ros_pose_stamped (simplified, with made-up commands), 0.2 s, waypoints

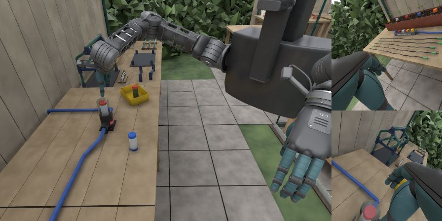R 486 -501 213, 10 -15 -98, -49 -87 8, 83, tips 15 -3 124, 24 96 125, 7 96 125, -10 40 66. L 448 215 283, 11 -7 -99, -97 -24 -9, 96, tips 15 12 123, 21 -106 124, 4 -106 125, -13 -107 122. Camera 800 244 614, -56 -60 -57, -73 69 -1
right_pose: {position: {x: 0.4859, y: -0.5009, z: 0.2129}, orientation: {x: 0.964, y: -0.251, z: 0.066, w: 0.059}}
right_gripper: {position: 0.0835}
right_thumb: {thumb_x: 0.0151, thumb_y: -0.0026, thumb_z: 0.1242}
right_index: {index_x: 0.0242, index_y: 0.0958, index_z: 0.1252}
right_middle: {middle_x: 0.0067, middle_y: 0.0961, middle_z: 0.1254}
right_ring: {ring_x: -0.0103, ring_y: 0.0402, ring_z: 0.0658}
left_pose: {position: {x: 0.4484, y: 0.2150, z: 0.2827}, orientation: {x: -0.786, y: 0.615, z: -0.064, w: 0.007}}
left_gripper: {position: 0.0960}
left_thumb: {thumb_x: 0.0151, thumb_y: 0.0120, thumb_z: 0.1231}
left_index: {index_x: 0.0211, index_y: -0.1056, index_z: 0.1242}
left_middle: {middle_x: 0.0040, middle_y: -0.1062, middle_z: 0.1253}
left_ring: {ring_x: -0.0125, ring_y: -0.1069, ring_z: 0.1215}

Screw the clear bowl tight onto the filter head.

right_pose: {position: {x: 0.4706, y: -0.4918, z: 0.2333}, orientation: {x: 0.980, y: -0.139, z: 0.117, w: 0.086}}
right_gripper: {position: 0.0836}
right_thumb: {thumb_x: 0.0153, thumb_y: -0.0026, thumb_z: 0.1242}
right_index: {index_x: 0.0242, index_y: 0.0957, index_z: 0.1252}
right_middle: {middle_x: 0.0066, middle_y: 0.0959, middle_z: 0.1254}
right_ring: {ring_x: -0.0099, ring_y: 0.0400, ring_z: 0.0655}
left_pose: {position: {x: 0.4483, y: 0.2149, z: 0.2833}, orientation: {x: -0.787, y: 0.614, z: -0.064, w: 0.007}}
